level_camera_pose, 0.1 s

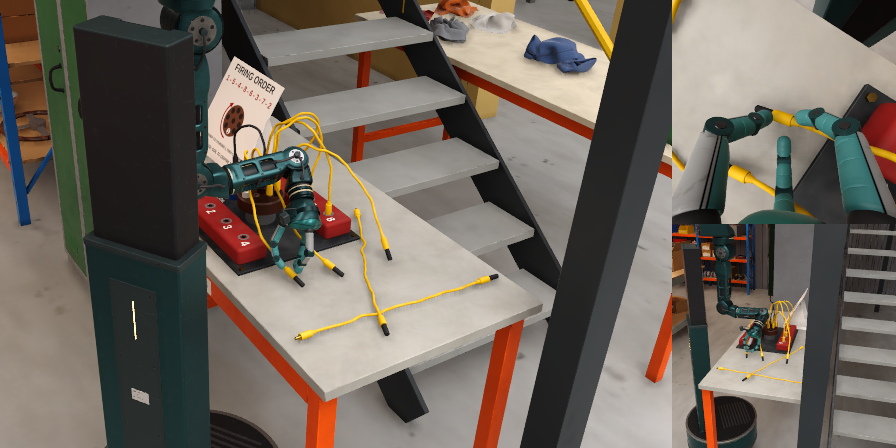R -41 1053 1634, -13 93 -35, -59 21 78, 32, tips 0 -24 152, 21 12 152, -21 12 152. Base. Camera 1952, 3 50 87, 100 -6 0
R490763658487593465441521578032t500500500i500500500m500500500 B500500500

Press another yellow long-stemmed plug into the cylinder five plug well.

R489764658501593463435529570032
